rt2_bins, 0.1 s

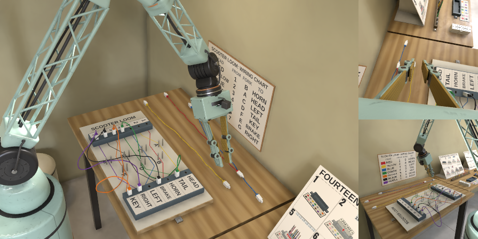R 423 -571 130, -28 -39 -88, -82 57 0, 27. Camera -566 -784 1029, 75 30 -59, 39 -92 4

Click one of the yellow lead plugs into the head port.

0 130 126 117 121 133 129 216
